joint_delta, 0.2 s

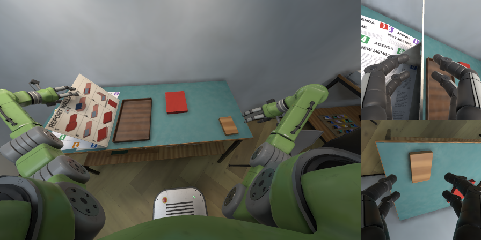R joints 46 -4 88 28 86 -148 -70, 463 -445 186, 26 31 -91, -10 95 30, 84, tips 18 -50 147, 18 50 147, -18 50 147, -18 -50 147. L joints 48 57 17 25 80 -96 85, 685 580 246, 75 -31 -58, 2 -87 50, 41, tips 18 29 147, 18 -29 147, -18 -29 147, -18 29 146. Torso joints 681. Base. Head -5 55. Camera 106 -5 736, 57 -5 -82, -9 -100 0

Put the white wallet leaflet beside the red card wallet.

R500500500500500500500501t500500500i500500500m500500500r500500500 L500500500500500500500490t500495500i500505500m500506499r500496500 B500500500 E500500
